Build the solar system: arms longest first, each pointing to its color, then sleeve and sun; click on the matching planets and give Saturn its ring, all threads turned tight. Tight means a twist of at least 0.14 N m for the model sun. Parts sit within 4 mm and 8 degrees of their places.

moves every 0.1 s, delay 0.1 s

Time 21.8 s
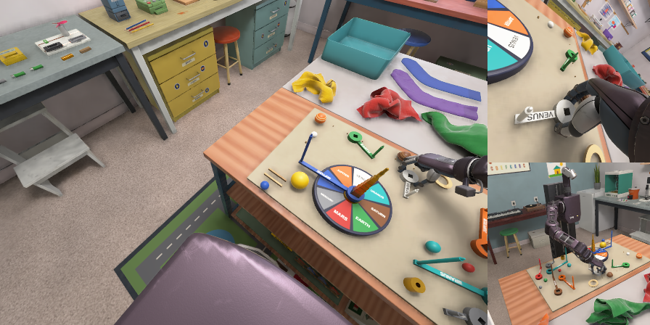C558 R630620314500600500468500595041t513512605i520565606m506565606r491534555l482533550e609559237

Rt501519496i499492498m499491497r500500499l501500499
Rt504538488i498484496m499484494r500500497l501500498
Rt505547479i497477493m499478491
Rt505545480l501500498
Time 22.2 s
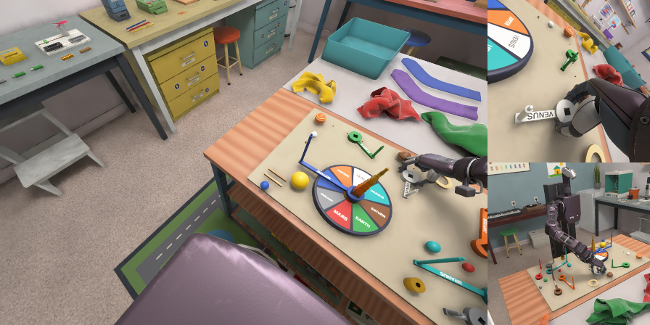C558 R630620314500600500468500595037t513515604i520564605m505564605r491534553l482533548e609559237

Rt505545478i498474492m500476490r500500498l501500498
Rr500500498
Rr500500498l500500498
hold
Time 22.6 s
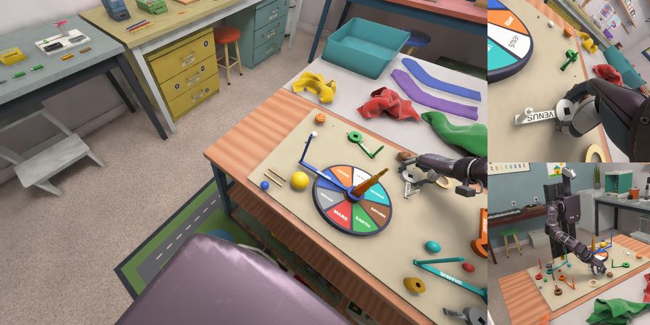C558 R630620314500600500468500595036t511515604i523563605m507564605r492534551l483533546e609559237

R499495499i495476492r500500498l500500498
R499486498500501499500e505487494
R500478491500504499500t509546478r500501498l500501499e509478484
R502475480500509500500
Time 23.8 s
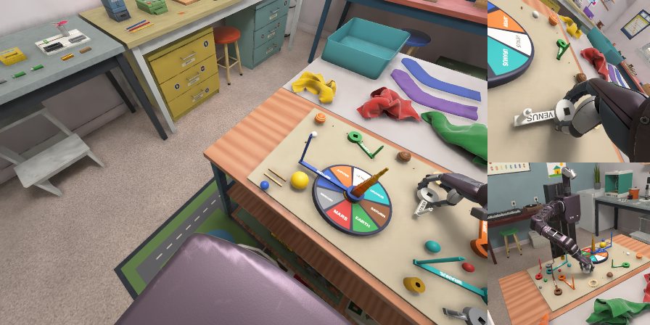C558 R632616297500600500496500600036t512514604i521563605m507564605r492535548l482535543e615549216

hold
R499504500499501500500
R500507500499503500500t508546477r500501499
R500510500499503500500
R500510500
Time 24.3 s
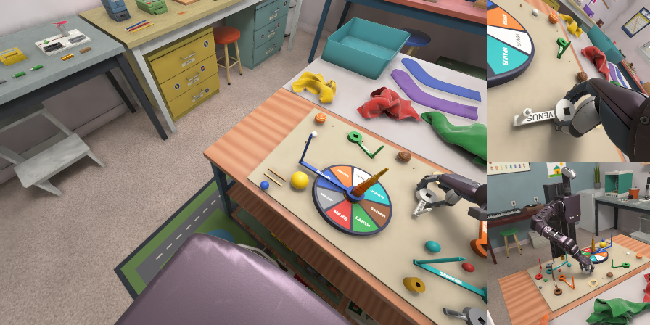C558 R632618297500600499498501600036t513514604i521563605m507564605r492536547l482535543e615550217

R499508500
hold
hold
Rt504538486i497481495m498482494
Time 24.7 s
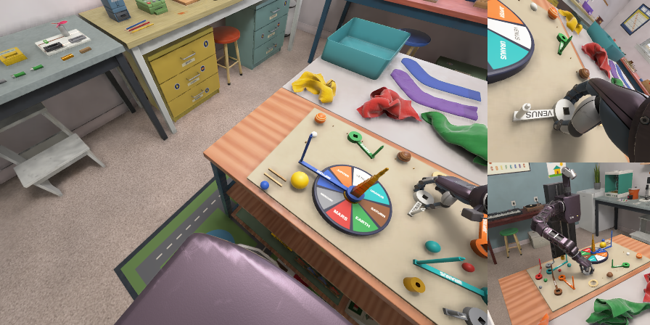C558 R632620297500600499499501600036t515514604i521563605m507563605r492536547l482535543e615551217

Rt501514498i499493499m499494499
Rt500499500i500501500m500501500
Rt500497500i500503500m501503500
Rt500496499i500505500m501505500
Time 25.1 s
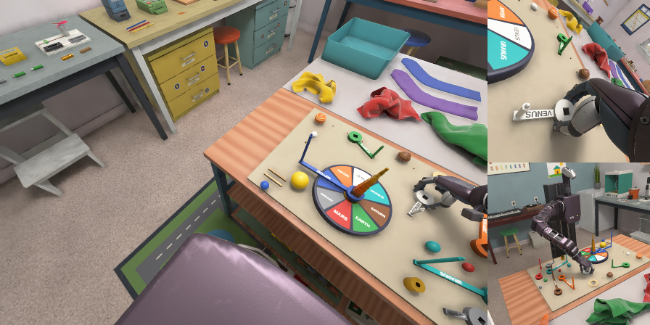C558 R632620297500600499499501600041t515511605i521565605m506565605r492536547l482535543e615551217

Rt499488499i500514500m500514500r500499504l500500502
Rt498490500i499516500m499516500r500499503l500499503
Rt498496500i498514499m498515500r500498505l501498505
R499500500t498502500i499502499m498510499r500500503l500499503
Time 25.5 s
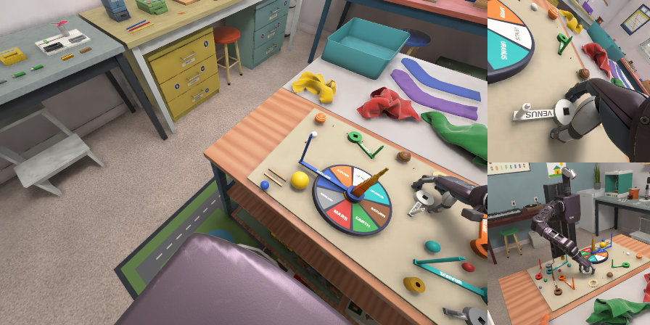C558 R632620297500600499499501600066t514501604i520580605m506579605r492535550l482533546e615551217

R499492500i500494500r500501503l500500503
R501483498500502501500m499501500r500500502l500500501
R504479494500507501500t500501500i500495500m500492501l501500502
R508481489500513502500i500498500m501490501
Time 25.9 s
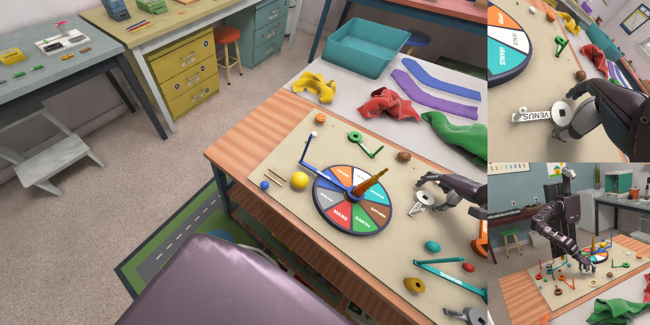C558 R633615296499600499503501600061t513504604i520575605m504582605r492535554l482533549e615548215

R510484486500517502500r500500501
R513486484500519503500r500500501e499482484
R514488483501520502500m500498500
R514490483501520502500m500499500r500499501
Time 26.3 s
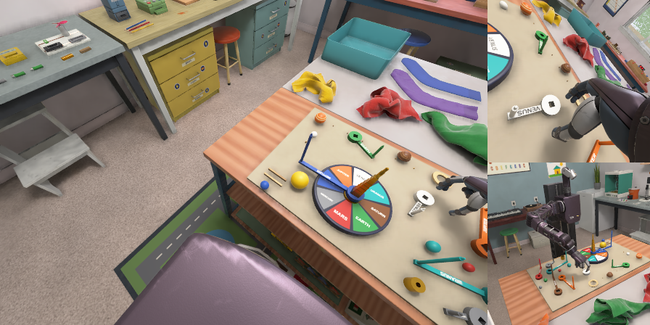C558 R638608290495600500527501596057t513505604i520574605m505574605r492535555l482533550e615542209

R513493483501520502500
R513496482501520502500e499500483
R513497482501520502500e498502481
R513497482501520502500
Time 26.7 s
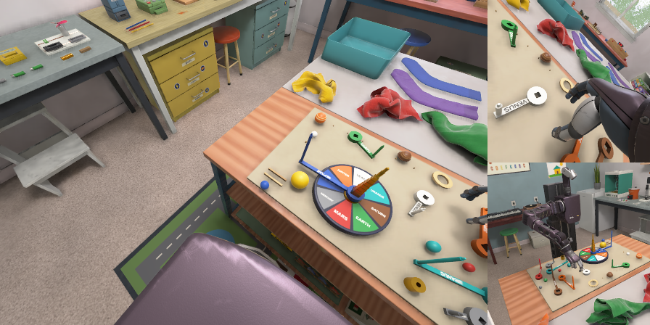C558 R644607283493600504553501585056t513505604i520574605m505574605r492534555l482533550e614541202

R513497483501520502500
R513497483501520501500
R510498486501516501500
R508499490501512501500
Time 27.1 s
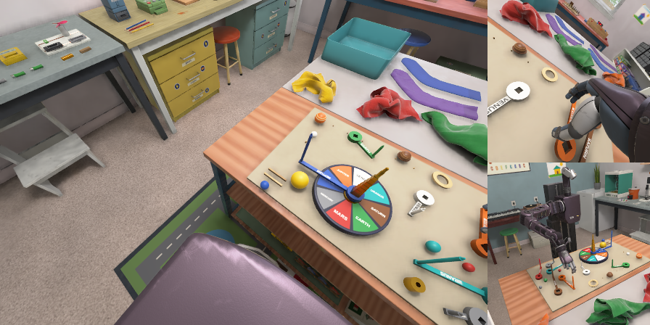C558 R649605277492599507573501568056t513505604i520574605m505574605r492534555l482533550e614542197

R503499495501506500500
R501500498
hold
R499501500500500500500
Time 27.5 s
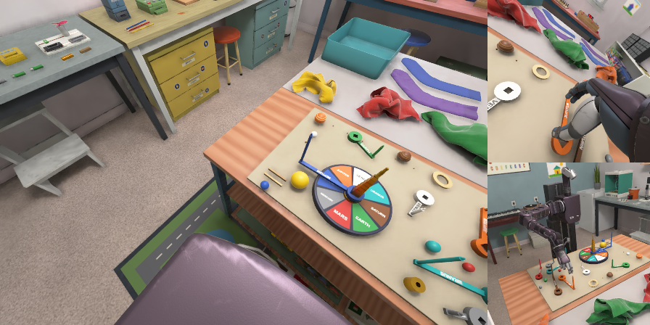C558 R651605275492599509577500564056t513505604i520574605m505574605r492534555l482533550e613542196

hold
B500503499
B500513495
R498500501 B500526490
B500540485
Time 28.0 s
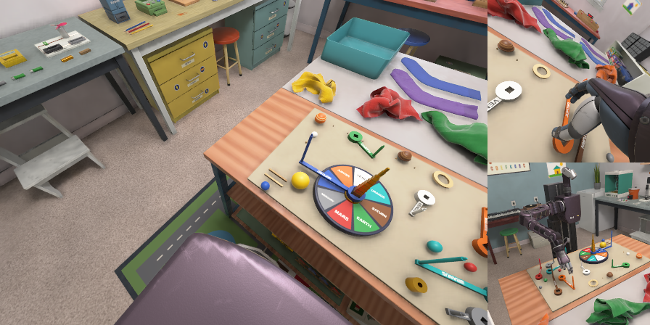C558 R650605276492599509577501564056t513505604i520574605m505574605r492534555l482533550e612542197

B501551480
B502559477
B502564475
B501564475
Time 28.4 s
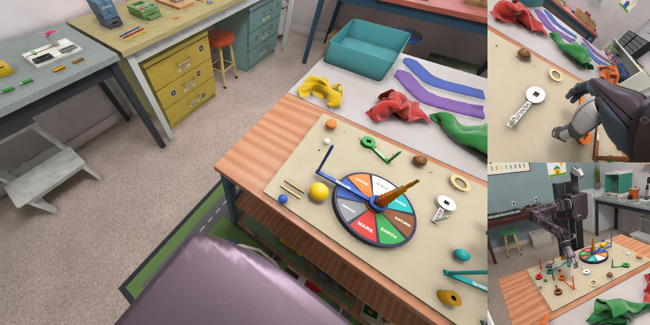C558 R650605276492599509577500564056t513505604i520574605m505574605r492534555l482533550e613542196

B501562476
B501557478
B501549481
B501538485
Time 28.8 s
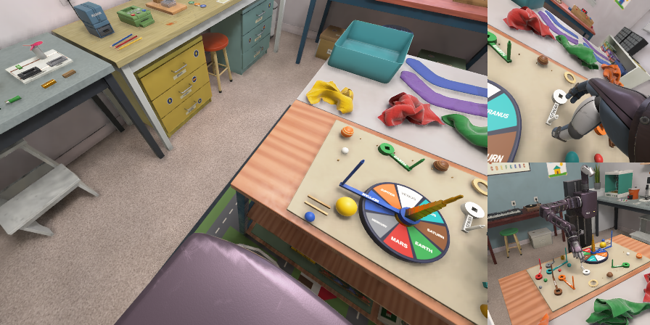C558 R651605275492599509577500564056t513505604i520574605m505574605r492534555l482533550e614542196

B500525490
B500511495
hold
hold
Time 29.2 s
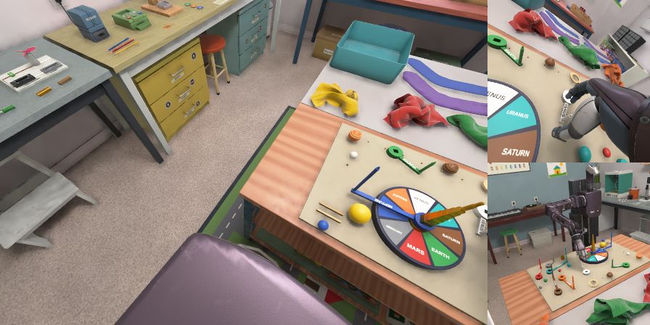C558 R651605275492599509577500564056t513505604i520574605m505574605r492534555l482533550e614542196

hold
hold
hold
hold
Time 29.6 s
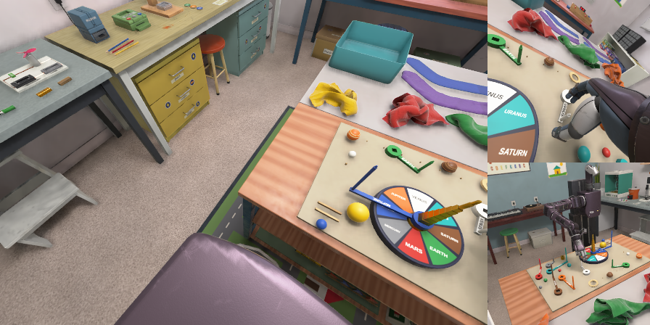C558 R651605275492599509577501564056t513505604i520574605m505574605r492534555l482533550e613542196

hold
R502501497500504500500
R505501493501508500500
R508502488502514501500
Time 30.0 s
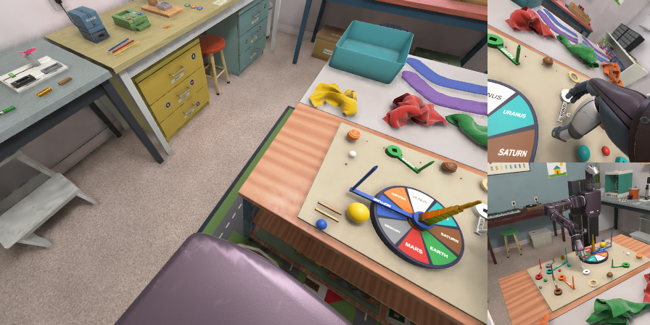C558 R652605274492599510580500560056t513505604i520574605m505574605r492534555l482533550e613542195

R510502484502517501500
R512503482502520501500
R513503482502520501500
R513503483502520501500
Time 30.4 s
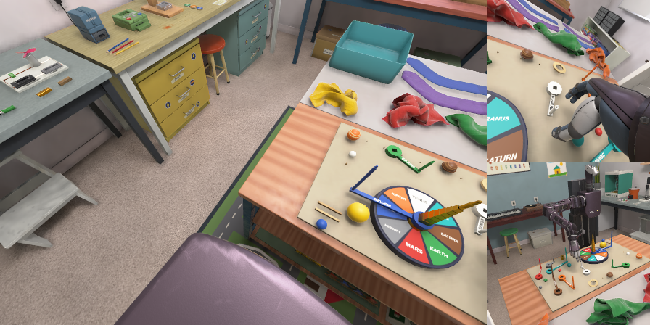C558 R657606268494599514593501538056t513505604i520574605m505574605r492534555l482533550e613543192

R513502483502520500500
R512502483502520500500
R512502483502520500500
R512503483502520500500
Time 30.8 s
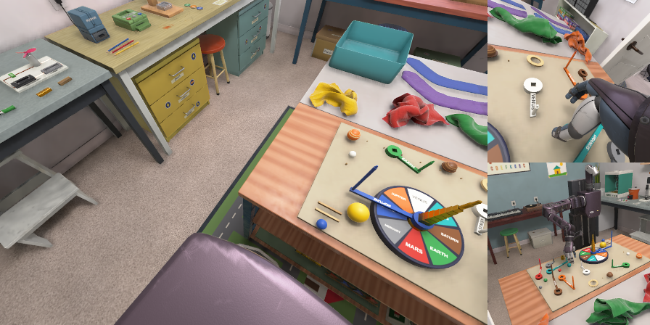C558 R662606261498598519599500510056t513505604i520574605m505574605r492534555l482533550e612544191

R512503483502520500500
R512503483502520500500
R513502483502520499500e500498502
R512502483502520499500e500497502
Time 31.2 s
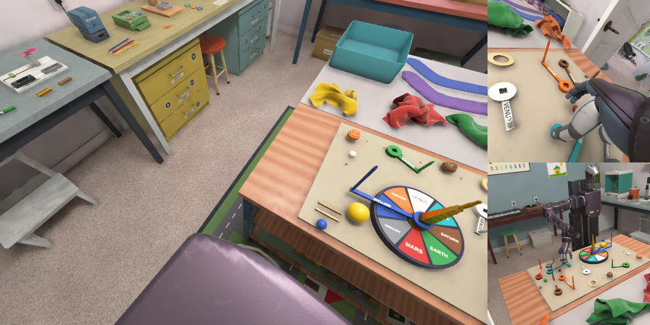C558 R668608254503598522598501482056t513505604i520574605m505574605r492534555l482533550e612545191

R512502484502520499500
R512503483502520499500
R512502483502520499500
R512503483502520499500
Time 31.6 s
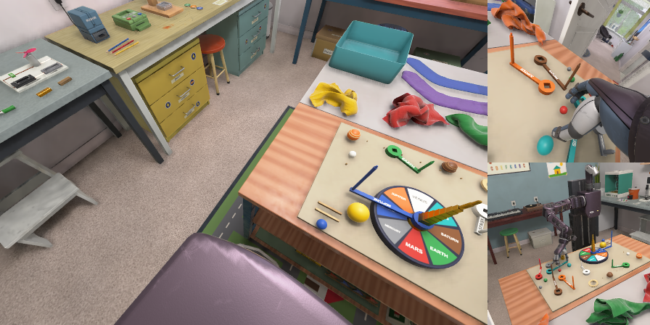C558 R673608247511597523590501456056t513505604i520574605m505574605r492534555l482533550e613545192

R512503484502520498500
R512502484502520498500
R512502483501520498500
R512502483501520498500
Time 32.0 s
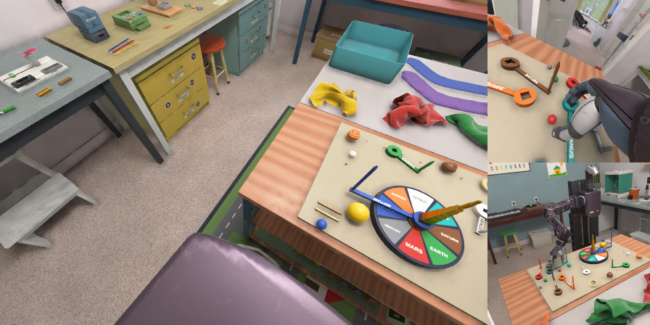C558 R679609240519596522574500433056t513505604i520574605m505574605r492534555l482533550e613546195

R512503484501520498500
R512503484501519498500e503500513
R511502485501519498500e502499514
R509501487501516498500
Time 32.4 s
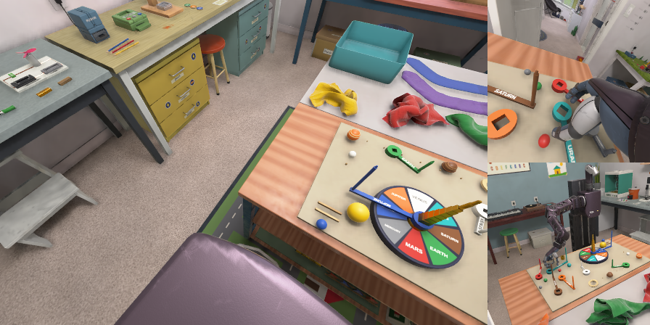C558 R684610233527595517553500415056t513505604i520574605m505574605r492534555l482533550e614546201

R507501491501512498500
hold
R500501498
hold
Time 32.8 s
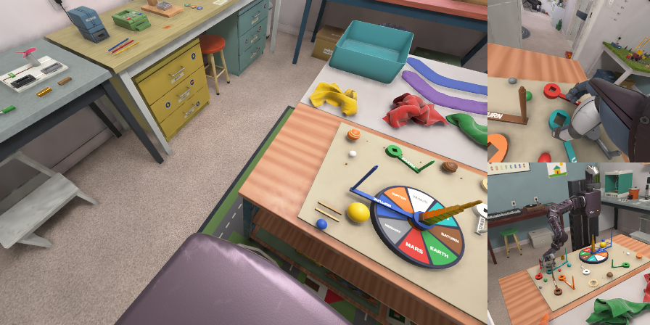C558 R687610231530594515543500410056t513505604i520574605m505574605r492534555l482533550e614547203

hold
R499500500
hold
hold
R500499500
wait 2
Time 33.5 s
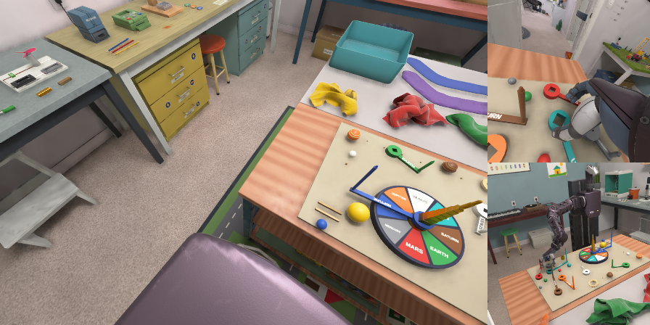C558 R687610231530594515544500410056t513505604i520574605m505574605r492534555l482533550e614547203

hold
R499508501
R498515501
R498520501
R498520500t500506500i500494500m500495500
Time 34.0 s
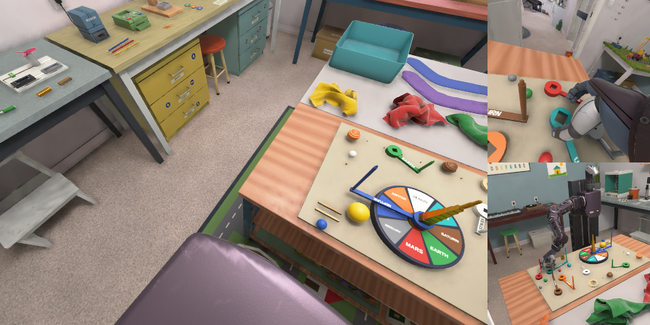C558 R687615231530594515544500410056t513505604i520574605m505574605r492534555l482533550e615549205

R499517500
R499513500t500506500i500494500m500495500
Rt500505500i500495500m500495500
R499503501t500504500i500495500m500495500
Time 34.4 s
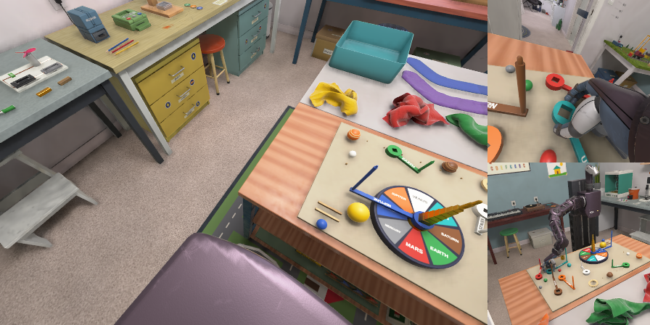C558 R687619231530594515544500410044t513511604i520567605m506569605r492534555l482533550e615552206

Rt500504500i500495500
Rt500499500i500501500
hold
Rm499495500
Rm499500500
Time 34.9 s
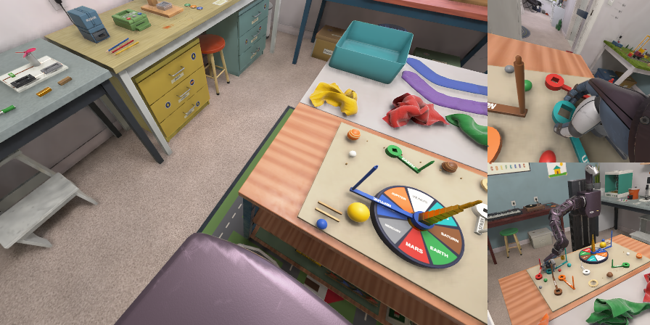C558 R687619231530594514543500410044t513511604i520567605m506568605r492534555l482533550e615552207

Rt501518497i499491499m499492499r500500499l500500499
Rt503536490i498482497m499483496r500500497l500500498
Rt505545480i498475493m499476492
Rt505541481m499476492l500500498
Rt505542480i497472492m499473491r500500498l501500498
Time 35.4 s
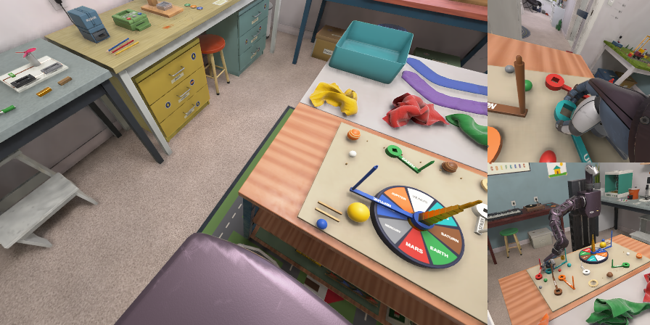C558 R687619231530594514543499410036t513518604i521565605m506568604r492534553l482533548e615552207

Rr500500498
R498497502r500500498l500500498
R498489503t506543479i496474492r500500498l500500498
R495481506500496500500t506541481i496477493m498477492r500500498
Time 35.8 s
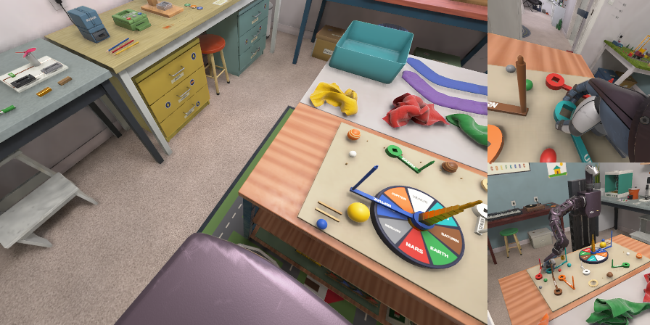C558 R686618231530594515544500410036t512516605i522563605m507566605r492534550l482533545e614551206

R488476511500491500500t505535486i496482495m498481494r500500498l500501498
R482476517500486500500t505533488m498482495r500501498
R479478522500483500500t505535486m499481494
R477480524500481500500t505540483i497479494m499479493l500501499e496488483
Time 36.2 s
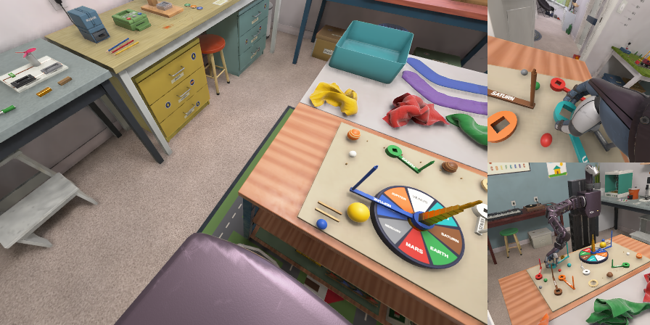C558 R680608238527594519558500419036t514515605i520563605m505565605r492534548l482534543e614546198

R476482525500480500500t503536486i498481495m500482494r499501499e497489485
R476483525500480500500t503535487
R476484526500480500500t503534488i498482495m500483495
R477484525500480500500r500501499
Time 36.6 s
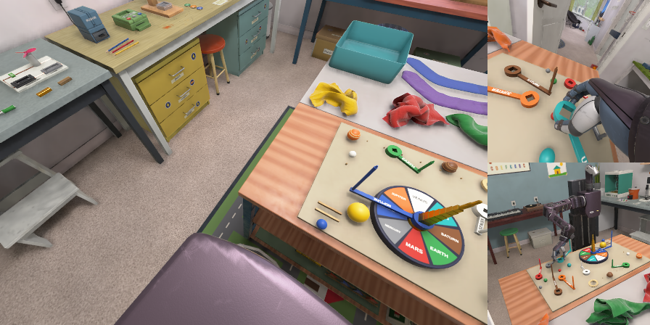C558 R671601248521594526578499438036t514515605i521563605m506565605r491535547l482535543e613543193

R477485525500481500500
R476485525500481500500
R476485525500480500500
R477485524500480501500
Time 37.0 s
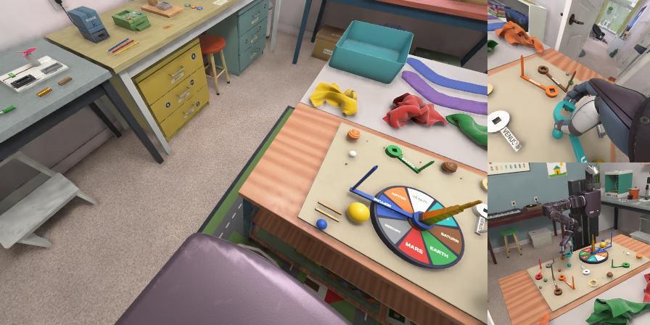C558 R661595258514594530592499461036t514515605i520563605m505565605r492536547l482535543e612542190

R477486522500481501500
R477486522501481500500e498493495
R477486521501480500500
R477486520500480500500
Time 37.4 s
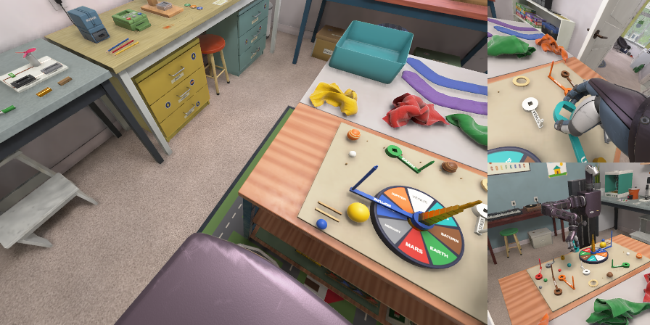C558 R652589267504594533599500488036t514515605i520563605m505565605r492536547l482535543e612540189

R477486518500480500500t502534488
R477486517500481500500
R477486516500480500500
R477486515500480500500
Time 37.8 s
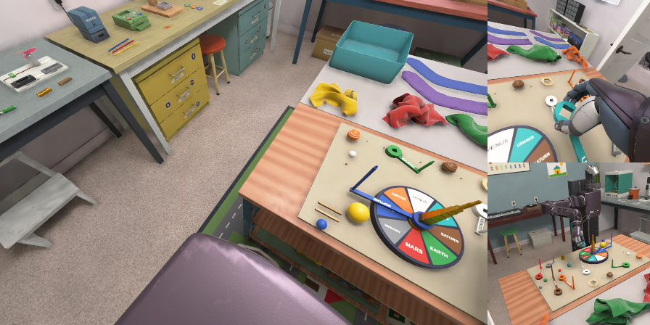C558 R643583274496594533599499515036t513515605i520563605m505565605r492536547l482535543e611539188

R477487514500480501500
R477487513500481501500
R477488511500481500500
R477488509500480500500
